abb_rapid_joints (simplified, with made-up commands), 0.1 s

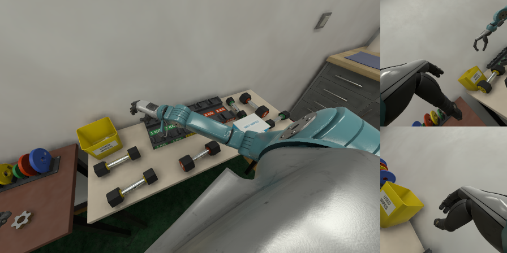R joints 20 32 -24 104 17 -26 19, 584 -185 191, 63 24 -74, 70 25 67, 26, tips 15 26 124, 21 68 125, 4 67 125. L joints -22 59 -3 119 -2 11 50, 422 262 186, 61 -43 -67, -55 38 -75, 96, tips 15 12 123, 21 -106 124, 4 -106 125. Torso joints 368. Base. Head -43 49. Camera 105 -52 622, 48 -45 -75, -68 -73 0
T_ROB_R: MoveAbsJ [20.1,32.1,-24.1,104.4,17.3,-25.8,19.5], v10, fine, tool0;
T_ROB_R: g_MoveTo 26.4;
T_ROB_R: Set_thumb [15.0,26.1,124.3];
T_ROB_R: Set_index [21.1,67.6,125.4];
T_ROB_R: Set_middle [4.2,67.4,125.4];
T_ROB_L: MoveAbsJ [-21.8,58.9,-3.3,118.7,-2.1,11.2,50.2], v10, fine, tool0;
T_ROB_L: g_MoveTo 96.0;
T_ROB_L: Set_thumb [15.1,11.9,123.1];
T_ROB_L: Set_index [21.2,-105.6,124.3];
T_ROB_L: Set_middle [4.1,-106.2,125.3];
Set_torso [368.1];
Set_base [0.0,0.0,0.0];
Set_head [-43.0,48.8];

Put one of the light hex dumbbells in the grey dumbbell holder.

T_ROB_R: MoveAbsJ [20.1,32.2,-24.1,104.4,17.4,-25.7,19.5], v400, fine, tool0;
T_ROB_R: g_MoveTo 26.3;
T_ROB_R: Set_thumb [15.2,25.8,124.3];
T_ROB_R: Set_index [20.9,67.6,125.3];
T_ROB_R: Set_middle [4.1,67.9,125.3];
T_ROB_L: MoveAbsJ [-21.8,58.9,-3.2,118.8,-2.1,11.1,50.2], v400, fine, tool0;
Set_base [-1.7,-57.1,-0.8];
